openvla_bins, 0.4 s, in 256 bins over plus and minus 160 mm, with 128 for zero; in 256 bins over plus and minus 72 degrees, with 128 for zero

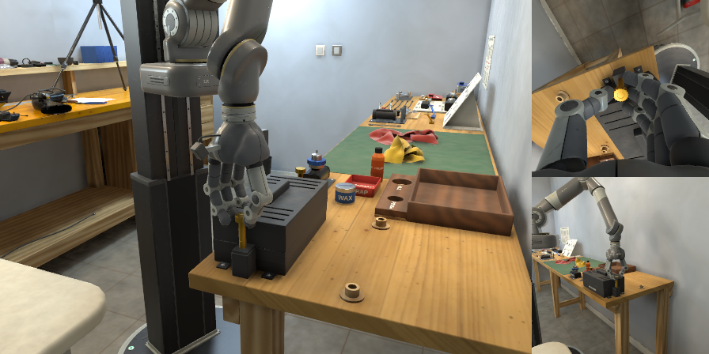R -45 68 803, 1 95 30, -68 -21 70, 20, tips 0 -22 176, 30 12 176, 0 21 179, -30 14 177. Base. Camera 440, 0 -95 -30

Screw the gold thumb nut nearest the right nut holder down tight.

128 128 128 128 117 125 37 128 119 131 128 129 128 128 138 131 128 129 128 128 128 128
